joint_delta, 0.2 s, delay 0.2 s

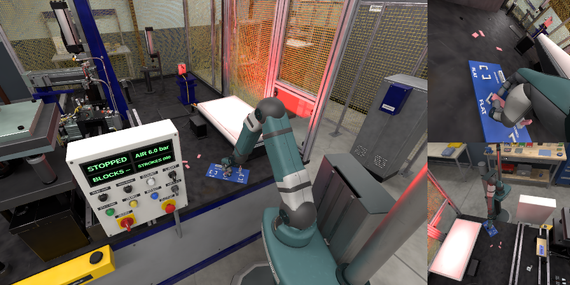R joints 71 33 125 -14 0, 236 -462 19, -1 2 -100, 33 -94 -2, 4, tips 18 32 107, 18 59 108, 6 43 67. Torso joints 646. Base. Camera 357 414 871, -5 -81 -58, -100 7 -1

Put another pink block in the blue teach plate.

R501504500494511497t500501499i500497498m500500500 B500500500
